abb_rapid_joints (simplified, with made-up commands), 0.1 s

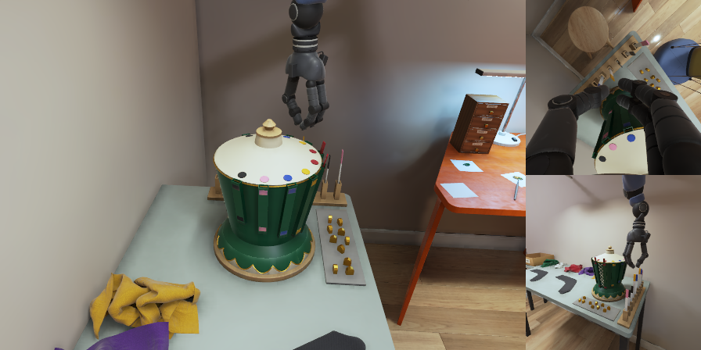R joints 121 24 -127 95 -67 27 -12, 812 -160 265, -5 -3 -100, -98 20 5, 12, tips 0 -18 177, 15 17 178, -15 16 178. Torso joints 718. Base. Camera 371 604 619, 51 -69 -52, -79 -61 3
MoveAbsJ [120.6,24.2,-127.4,95.1,-67.0,27.3,-12.4], v10, fine, tool0;
g_MoveTo 12.5;
Set_thumb [0.0,-18.2,176.8];
Set_index [15.2,17.1,178.3];
Set_middle [-15.2,16.4,177.6];
Set_torso [717.8];
Set_base [0.0,0.0,0.0];

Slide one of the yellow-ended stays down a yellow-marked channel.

MoveAbsJ [119.6,24.4,-127.4,95.1,-66.5,26.2,-12.1], v100, fine, tool0;
g_MoveTo 12.1;
Set_thumb [0.0,-18.1,176.8];
Set_index [15.2,17.0,178.4];
Set_middle [-15.2,16.7,177.7];
